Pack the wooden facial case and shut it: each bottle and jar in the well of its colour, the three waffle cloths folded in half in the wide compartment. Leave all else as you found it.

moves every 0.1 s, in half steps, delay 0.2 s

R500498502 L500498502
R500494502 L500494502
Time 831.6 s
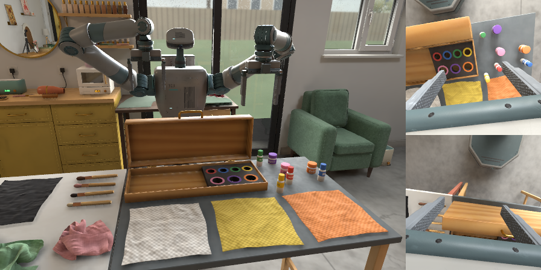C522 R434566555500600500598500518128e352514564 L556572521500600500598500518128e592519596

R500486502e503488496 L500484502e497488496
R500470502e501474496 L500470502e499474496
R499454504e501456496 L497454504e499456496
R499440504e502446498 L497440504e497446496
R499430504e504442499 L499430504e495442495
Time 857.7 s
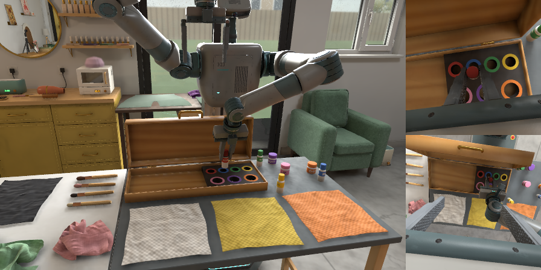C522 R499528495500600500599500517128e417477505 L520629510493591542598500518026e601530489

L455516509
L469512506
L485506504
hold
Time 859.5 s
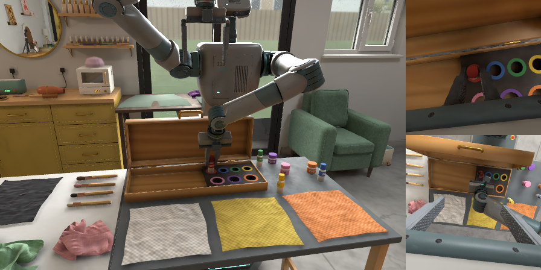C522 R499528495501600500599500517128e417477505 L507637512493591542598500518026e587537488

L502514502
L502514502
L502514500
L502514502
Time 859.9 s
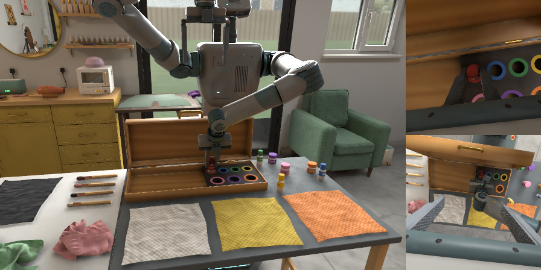C522 R499528495501600500599500517128e417477505 L507639512493591542598500518026e587539488

L502512502
L502498502
hold
hold
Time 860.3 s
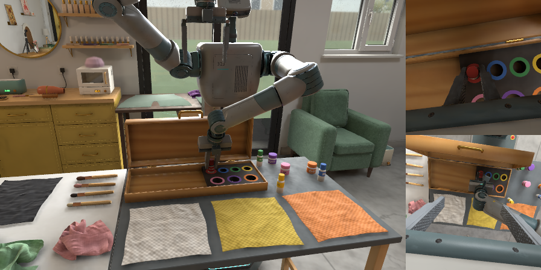C522 R499528495500600500599500517128e417477505 L507640512493591542598500518026e587540488

hold
hold
hold
L502498502500500500511
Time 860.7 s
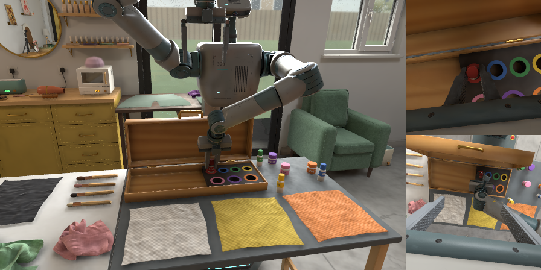C522 R499528495501600500599499517128e417477505 L507640512493590542598500518026e587540488

hold
hold
hold
hold
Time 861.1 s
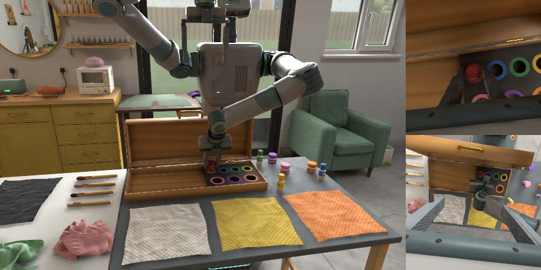C522 R499528495501600500599500517128e417477505 L507640512493591542598500518037e587540488

hold
L502490502
L502482502
L502468502
L502456502
L504444502
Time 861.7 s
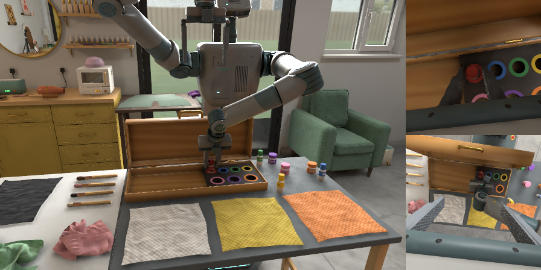C522 R499528495501600500599500517128e417477505 L507639512493590542598500518037e587539488

L510434501
L536430500
L567430498e570450506
L591448497e587454511
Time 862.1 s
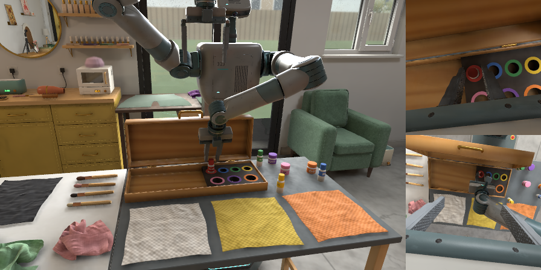C522 R499528495501600500599499517128e417477505 L508630512493591542598500518037e589534488

L605466497500502500503
L609484497
L611492497
L613494496e606490525
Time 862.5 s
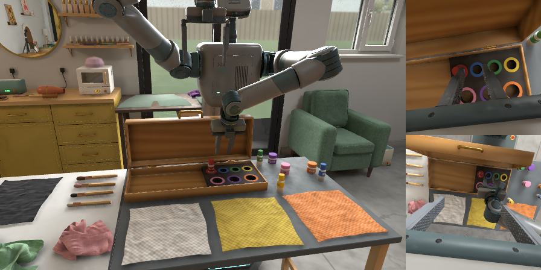C522 R499528495501600500599499517128e417477505 L521622511492591541598500518040e601526489

L617496496500500500503e603494529
L619496496e609488535
L621498497e606494539
L623498497e607494545
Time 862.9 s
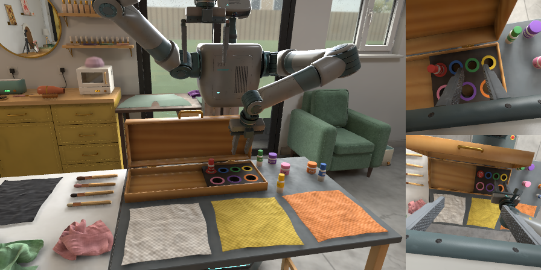C522 R499528495501600500599499517128e417477505 L539622510492591541598500518043e618524493

L623496497500500500503e607496551
L627496497e600496554
L627496497e601498561
L627498497e593496562
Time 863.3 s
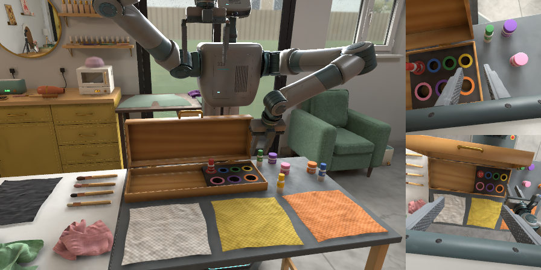C522 R499528495501600500599499517128e417477505 L559621509492591541598501518046e636523500

L627498499
L625498497
L625498499
L623498499e574500569
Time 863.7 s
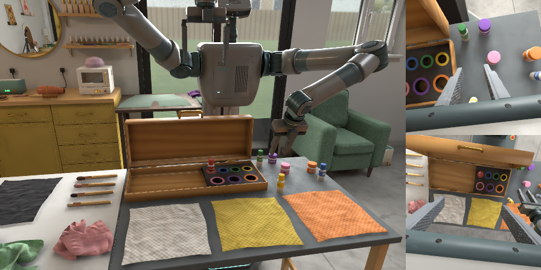C522 R499528495501600500599499517128e417477505 L579621508492591541598501518046e652522510

L621498500
L621498500
L621502502
L623510503
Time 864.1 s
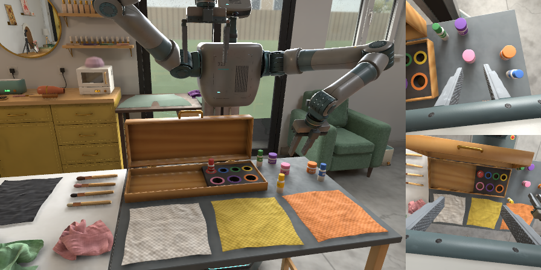C522 R499528495500600500599500517128e417477505 L599621507492591541598501518046e666522522

L623524503e554538567
L604542505e542544553
L580558508
L548570506
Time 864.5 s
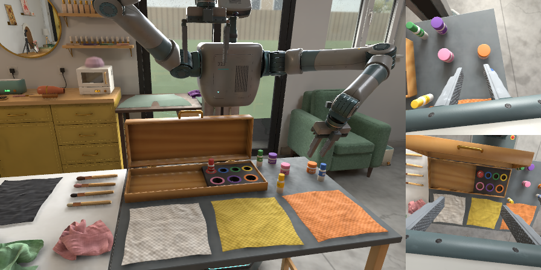C522 R499528495500600500599500517128e417477505 L619623507492591541598501518046e676525534

L524574505
L508568501
L500560502
L500544502
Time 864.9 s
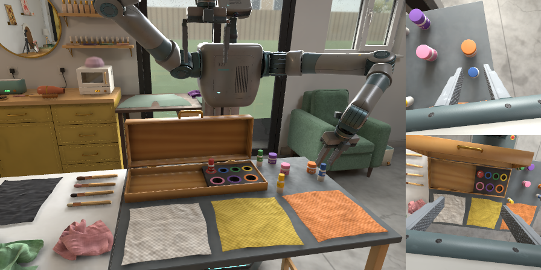C522 R499528495500600500599500517128e417477505 L627634508492591542598501518046e680532539

L498530502
L500516502
hold
hold
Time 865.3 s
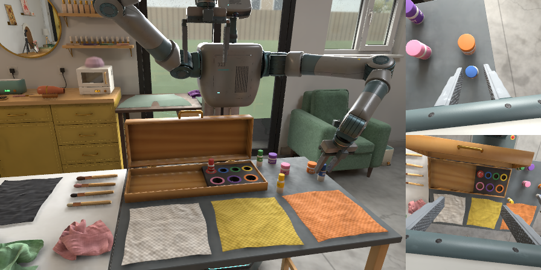C522 R499528495500600500599500517128e417477505 L627642508492591542598500518046e679537537

L498498502500500500474
hold
hold
hold
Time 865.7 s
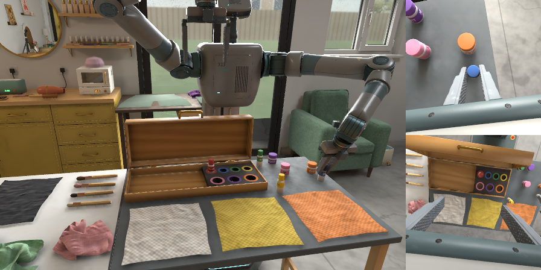C522 R499528495500600500599500517128e417477505 L627642508492591541598501518027e679538537

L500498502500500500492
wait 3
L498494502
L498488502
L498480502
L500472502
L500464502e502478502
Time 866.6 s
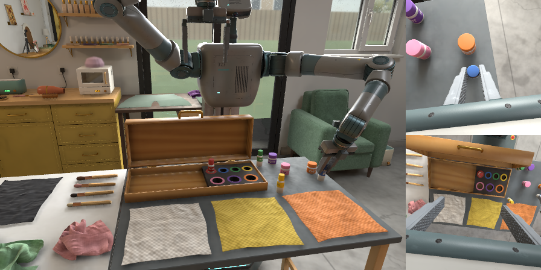C522 R499528495500600500599500517128e417477505 L627642508492591542598501518027e679537537

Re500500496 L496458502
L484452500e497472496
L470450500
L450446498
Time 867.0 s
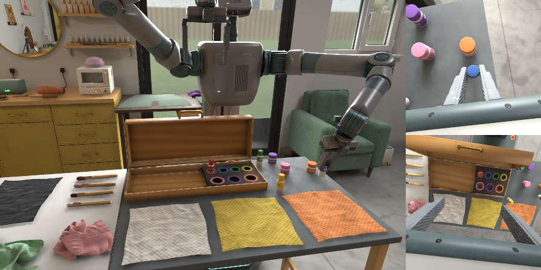C522 R499528495500600500599500517128e417476505 L627636508492591541598501518027e679534538

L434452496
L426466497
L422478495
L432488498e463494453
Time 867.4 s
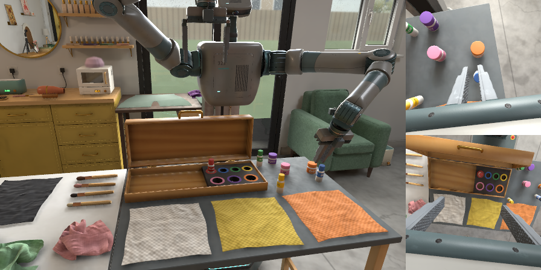C522 R499528495500600500599500517128e417476505 L619629507492591541598500518019e678531536

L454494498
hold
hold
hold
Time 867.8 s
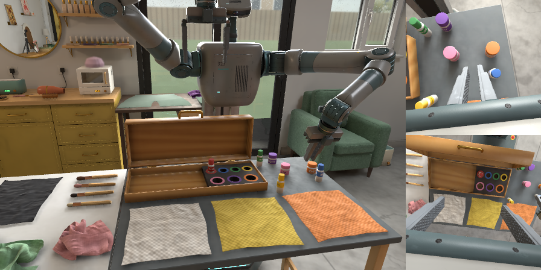C522 R499528495500600500599500517128e417477505 L609627507493591542598500517019e673529529

L502498502500500500507
L508496501
L518496500500500500519
L532494500
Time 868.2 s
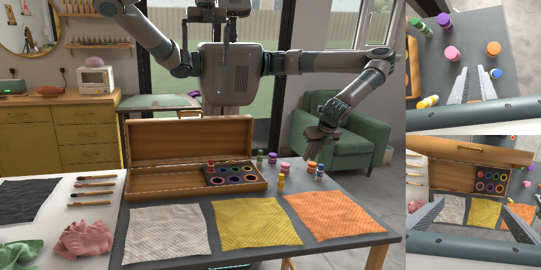C522 R499528495500600500599500517128e417477505 L609627507492591542598500518026e672529529

L546494500500500500504
L556494503
L560500503
L554520506
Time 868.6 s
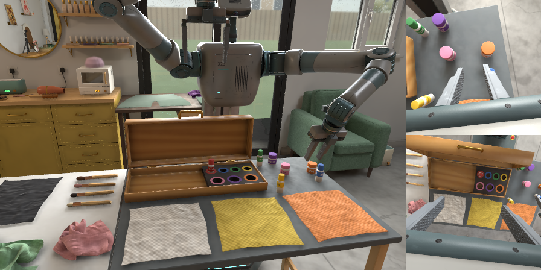C522 R499528495500600500599500517128e417477505 L614626506492591542598500517044e675529532

L541542507e509516511
L525560507e500526498
L514568504
L504568502
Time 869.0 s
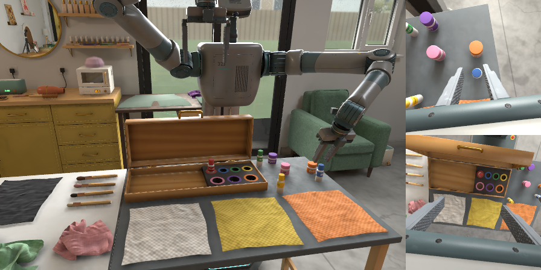C522 R499528495500600500599500517128e417477505 L623630507492590542598501518044e678530537

L500560502
L498548502
L500532502
L500518502
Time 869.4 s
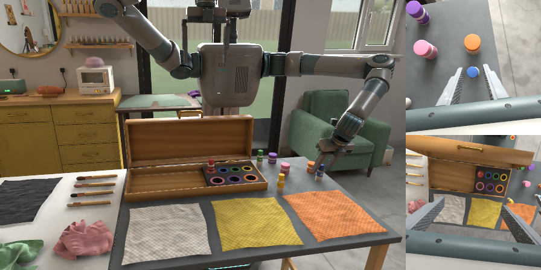C522 R499528495500600500599500517128e417477505 L624641507492590542598500518044e677536535

hold
hold
hold
hold
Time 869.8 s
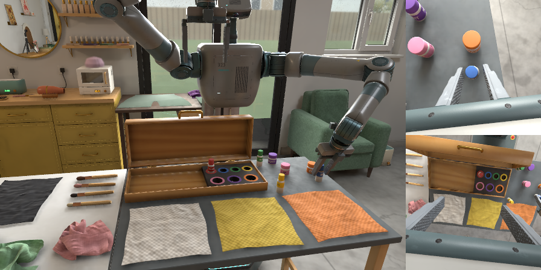C522 R499528495500600500599500517128e417477505 L624644507492590542598500517044e677538534

L498498502
L496498502500500500477
hold
hold
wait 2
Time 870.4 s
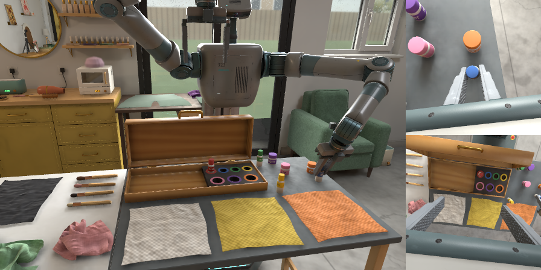C522 R499528495500600500599500517128e417477505 L624644507492590542598500517027e677538534

L500498502500500500492
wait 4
L498494502
L498490502
L498486502
L500486502
L500486502
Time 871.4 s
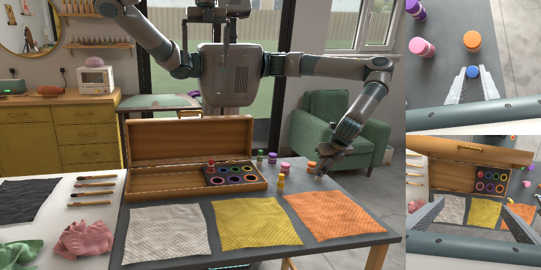C522 R499528495500600500599500517128e417477505 L624643507492590542598500517027e677538534

L500486500
hold
L498492502
hold
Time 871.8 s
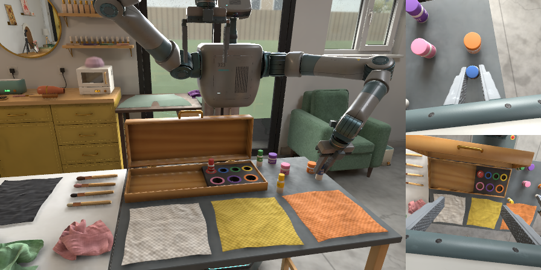C522 R499528495500600500599500517128e417477505 L624641507492590542598500518027e677537534

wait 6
L498498502
hold
hold
Re501494494 L498492502
L498484502
L496470502
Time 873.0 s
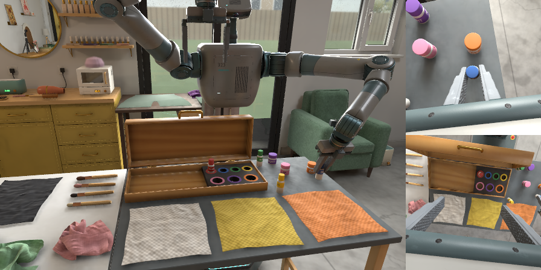C522 R499528495500600500599500517128e417477505 L623641507492590542598500517027e677537534

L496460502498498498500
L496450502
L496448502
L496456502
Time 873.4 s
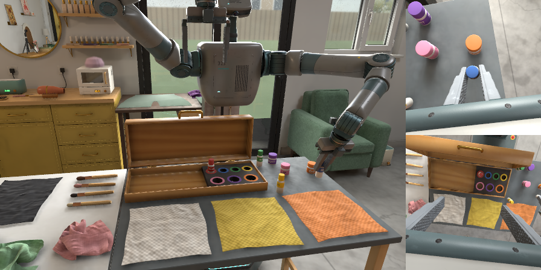C522 R499528495500600500599500517128e417476505 L623638507492591542598500518027e677534535

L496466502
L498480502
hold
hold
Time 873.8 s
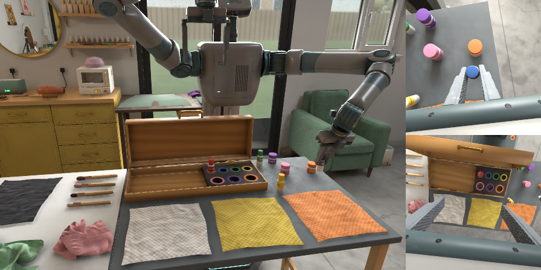C522 R499528495500600500599500517128e417476505 L623631507493591541598500518027e678531536

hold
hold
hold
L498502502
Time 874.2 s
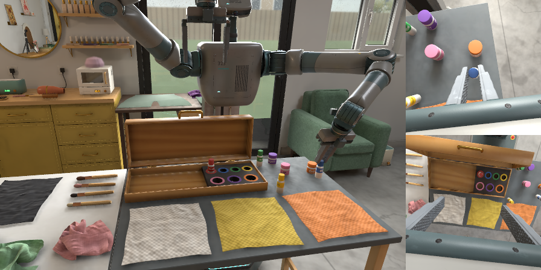C522 R499528495500600500599500517128e417476505 L623629507493591541598500518022e678531537

L498506502500500500508
L498508502
L500510502
L500510502
L500510502
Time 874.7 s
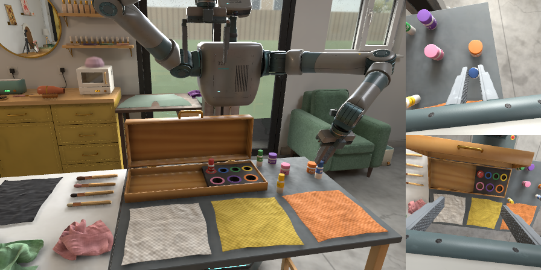C522 R499528495500600500599500517128e417476505 L622631507493591541598500518022e678531536

L498510502
L498510502
L498512502
L500510502
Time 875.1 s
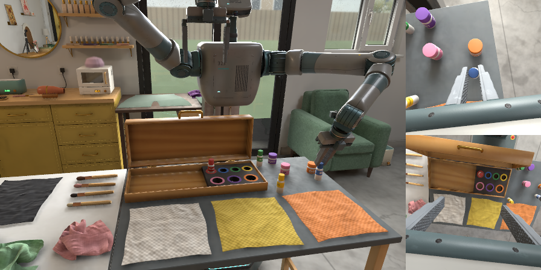C522 R499528495500600500599500517128e417476505 L622632507493591541598500518022e678532536

hold
L500502502
hold
L500498502
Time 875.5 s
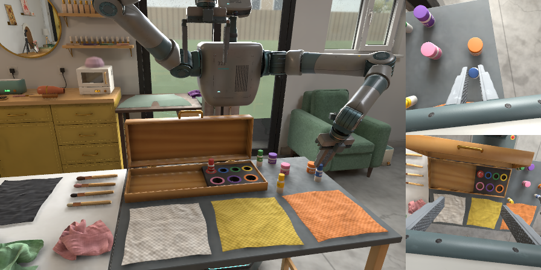C522 R499528495500600500599500517128e417476505 L622634507493591541598500518022e678533535

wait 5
L498498502500500500518
hold
hold
hold
hold
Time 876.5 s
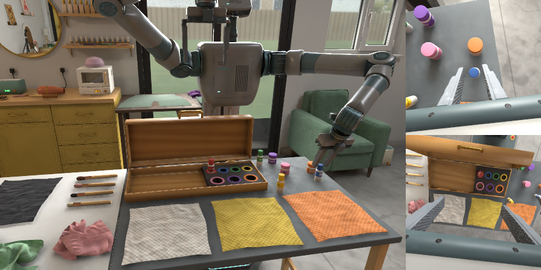C522 R499528495500600500599500517128e417476505 L622634507492591541598500518040e678533536

L500504502
L500514502
L500528502
L500542504
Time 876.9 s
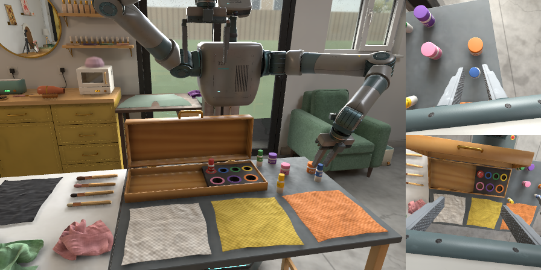C522 R499528495500600500599500517128e417476505 L622634507492591542598500518040e678533535

L500546502
L500542502498500500500
L500530502
hold
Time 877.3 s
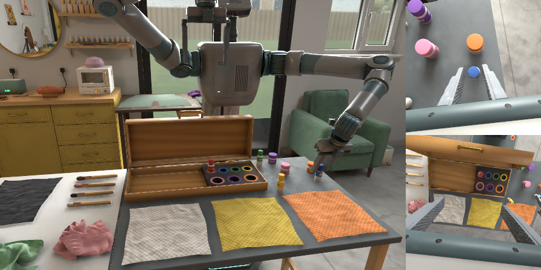C522 R499528495500600500599500517128e417476505 L622641507492591542598500518040e677537534

hold
L498500502500500500480
hold
hold
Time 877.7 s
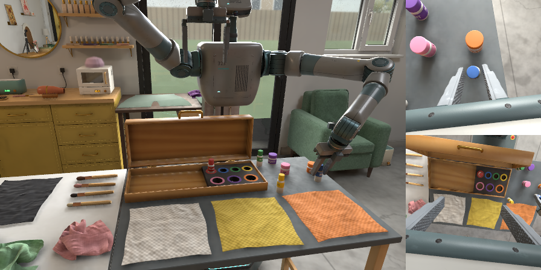C522 R499528495500600500599500517128e417476505 L622644507492591541598500518039e677539534

hold
L500498502500500500492
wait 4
L498494502
L498488502
L498484502
L500482502
